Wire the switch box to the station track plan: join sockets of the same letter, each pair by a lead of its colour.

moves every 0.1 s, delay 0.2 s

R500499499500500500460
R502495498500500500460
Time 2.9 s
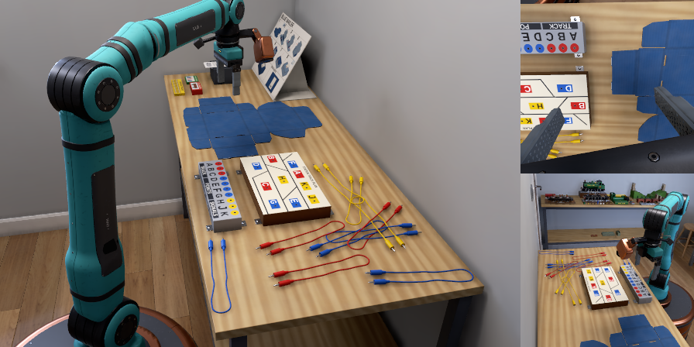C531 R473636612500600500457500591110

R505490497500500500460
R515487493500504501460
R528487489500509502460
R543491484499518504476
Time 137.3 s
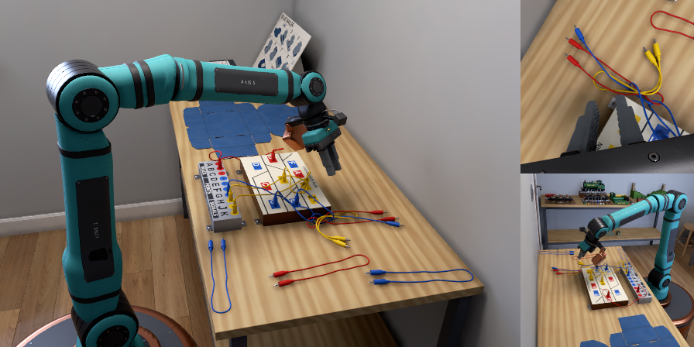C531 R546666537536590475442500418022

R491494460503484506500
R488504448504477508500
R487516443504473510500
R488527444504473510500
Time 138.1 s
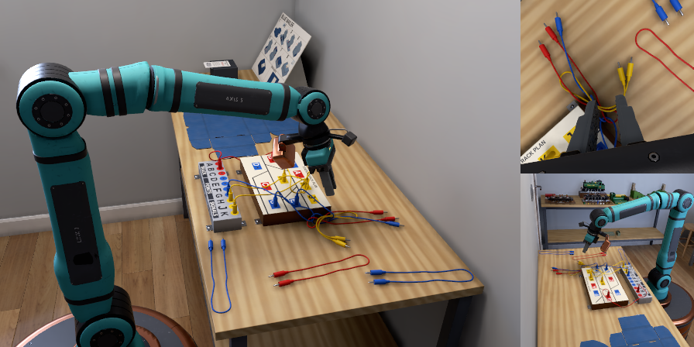C531 R541669514529595492475500403022

R500521492
R500513496
hold
hold
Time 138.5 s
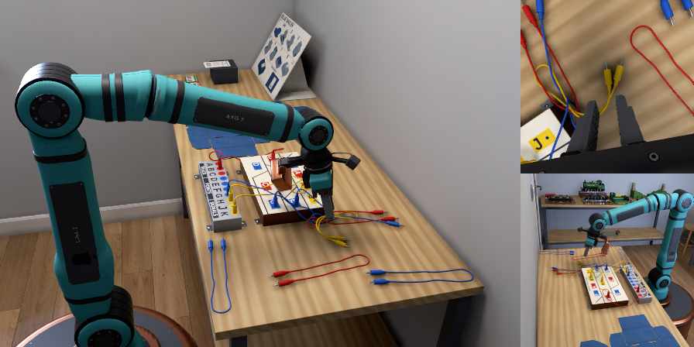C531 R541680507526597496486500401022

hold
R500499500
hold
hold
hold
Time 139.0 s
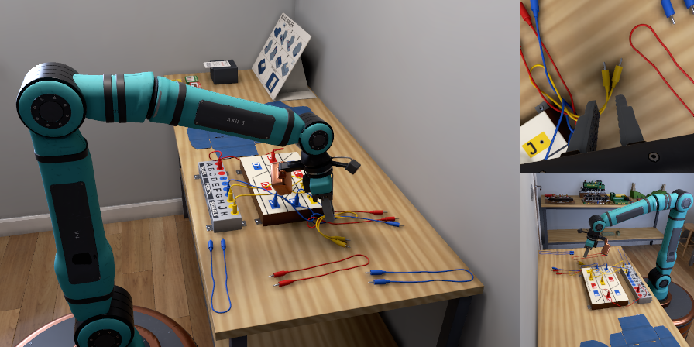C531 R541681507526597496486500401022

R499499500500500500487
R500499499500501500500
R504502496500507500500
R509505492500514499500
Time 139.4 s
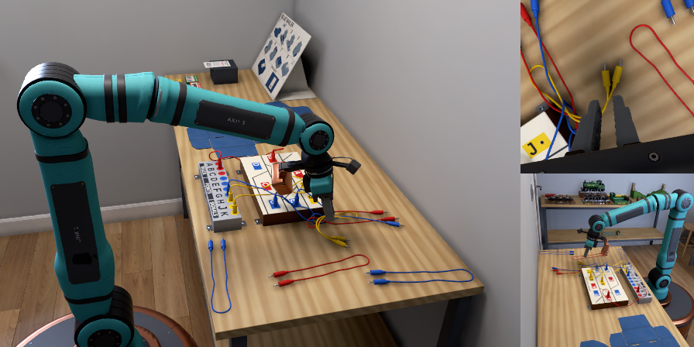C531 R541682507526597496486500401008

R513508489499519498500
R515510487499522498500
R516513486499523498500
R517516485499524498500
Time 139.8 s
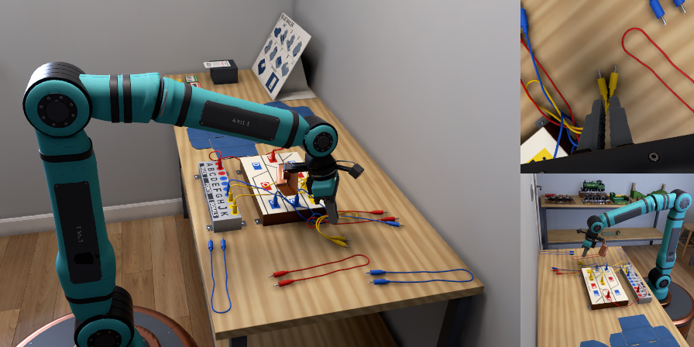C531 R544683505526596492472500404008

R519521484499524498500
R519525484499523498500
R516526486500517499500
R511525490500510499500
